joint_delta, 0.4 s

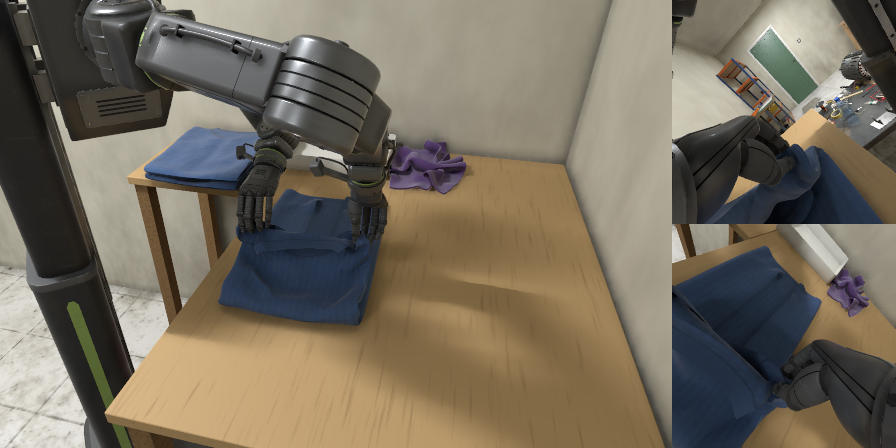R joints 94 70 -128 120 71 -45 7, 376 -282 111, -25 -28 -93, 62 69 -37, 0, tips 14 37 102, 18 50 106, 4 49 105, -10 43 102, -23 44 92. L joints 54 13 -96 101 103 -45 -64, 218 -148 112, -25 -28 -93, 62 69 -37, 0, tips 15 -39 101, 19 -52 106, 4 -50 105, -11 -45 102, -23 -46 91. Torso joints 813. Base. Camera -7 -906 612, 40 74 -54, 88 -47 0

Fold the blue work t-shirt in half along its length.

R494482508492501499512500t505532478i499476488m500488494r500500500l500501500 L500513506502509492486500t503471479i497525488m500511494r500501500l500500500 B500500500
